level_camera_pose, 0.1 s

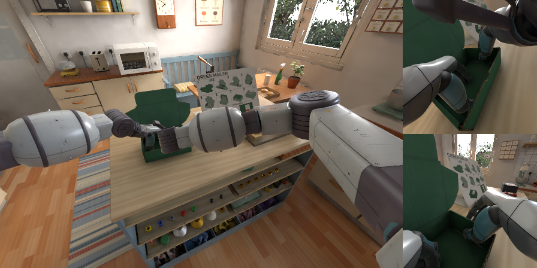R -66 501 637, -14 82 55, 75 -27 60, 29, tips 21 31 153, 30 81 155, 5 81 155. L -201 526 567, 15 99 -2, -37 4 -93, 60, tips 22 -18 153, 30 -98 155, 6 -98 154. Base. Head -19 38. Camera 550, 0 61 79, 100 0 0
R483625409486582555575473560029t500500500i500500500m500500500 L450632392515599498463504407060t500500500i500500500m500500500 B500500500 E500500

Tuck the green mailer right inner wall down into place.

R483625411487577563568461562015t502508499m500501500 L449636392516599500463506407063t495503501i499500500m500498500
